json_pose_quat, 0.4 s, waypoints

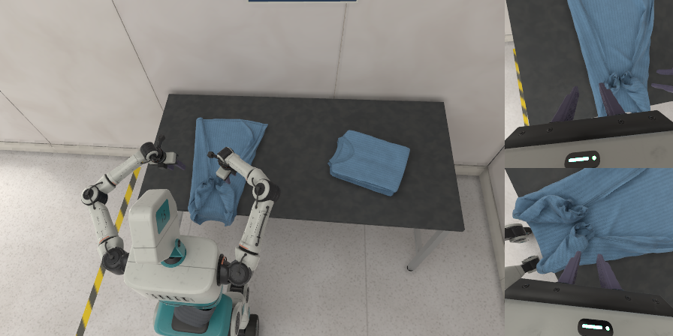R 567 -100 911, 13 8 -99, 88 -47 7, 39. L 576 158 972, 26 -18 -95, -1 -98 18, 51. Base. Camera -326 -461 2553, 50 14 -86, 11 -99 -9
{"right": {"position": [0.567, -0.100, 0.911], "rotation": [0.001, -0.853, -0.517, -0.074], "gripper": 0.039}, "left": {"position": [0.576, 0.158, 0.972], "rotation": [0.090, 0.987, 0.007, 0.130], "gripper": 0.051}, "base": [0.000, 0.000, 0.000]}

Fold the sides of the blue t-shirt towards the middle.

{"right": {"position": [0.560, -0.083, 0.877], "rotation": [0.014, -0.954, -0.294, -0.052]}, "left": {"position": [0.576, 0.158, 0.971], "rotation": [0.090, 0.988, 0.007, 0.129]}}
